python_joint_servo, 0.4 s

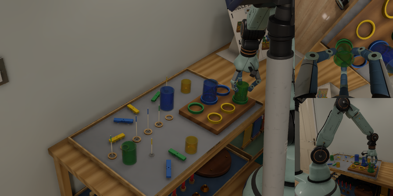R joints 42 16 117 10 40 -67, 296 -283 104, 0 0 -100, 95 31 0, 45, tips 0 -30 146, 27 16 146, -26 15 146. Torso joints 246. Base. Camera -315 882 948, 57 -58 -58, -72 -70 -1
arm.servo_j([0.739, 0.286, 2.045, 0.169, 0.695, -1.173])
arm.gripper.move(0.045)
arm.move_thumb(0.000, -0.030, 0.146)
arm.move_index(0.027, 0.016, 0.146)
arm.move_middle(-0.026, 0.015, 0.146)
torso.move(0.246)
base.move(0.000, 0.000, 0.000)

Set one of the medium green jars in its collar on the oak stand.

arm.servo_j([0.736, 0.309, 2.052, 0.174, 0.664, -1.178])
arm.gripper.move(0.030)
arm.move_thumb(0.000, -0.018, 0.143)
arm.move_index(0.014, 0.007, 0.140)
arm.move_middle(-0.012, 0.007, 0.141)
